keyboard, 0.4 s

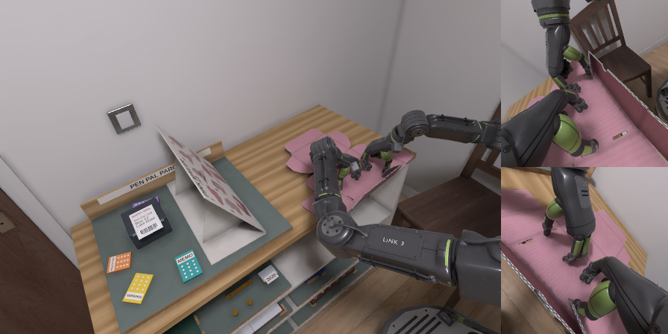R 366 755 797, 11 99 -7, -78 13 61, 38, tips 16 21 124, 23 74 125, 6 74 125, -10 40 66, -21 39 60. L 256 767 755, 5 100 -4, -79 2 -61, 62, tips 15 -8 124, 23 -85 125, 6 -86 125, -10 -40 66, -22 -40 59. Base. Camera 785, -8 66 75, 99 12 0

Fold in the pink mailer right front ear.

R> d4 r5 w19 i2 e1 j2 thumb -1 -1 1 L> z3 middle 0 1 -1
